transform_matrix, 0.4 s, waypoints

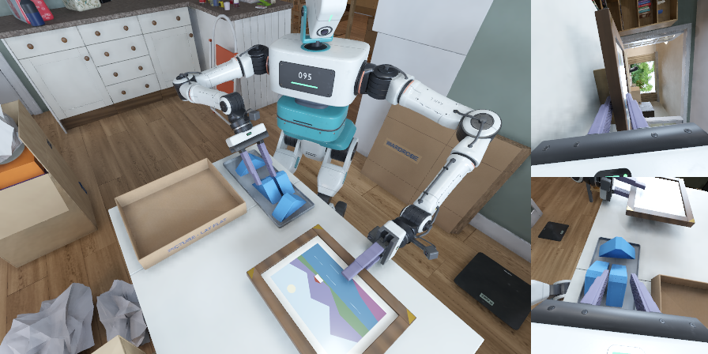R 449 5 73, 24 57 -78, 92 -39 0, 50. L 642 343 55, 89 -43 -12, 11 -5 99, 31. Base. Camera 975 324 675, -61 -37 -70, -49 87 -3
right matrix: 0.306 0.920 0.243 0.449 0.720 -0.391 0.574 0.005 0.623 -0.001 -0.782 0.073; gripper: 0.050
left matrix: 0.436 0.108 0.893 0.642 0.900 -0.054 -0.433 0.343 0.002 0.993 -0.121 0.055; gripper: 0.031
base: 0.000 0.000 0.000

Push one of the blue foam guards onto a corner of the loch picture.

right matrix: 0.311 0.919 0.242 0.449 0.725 -0.394 0.566 0.007 0.615 -0.001 -0.788 0.035
left gripper: 0.000
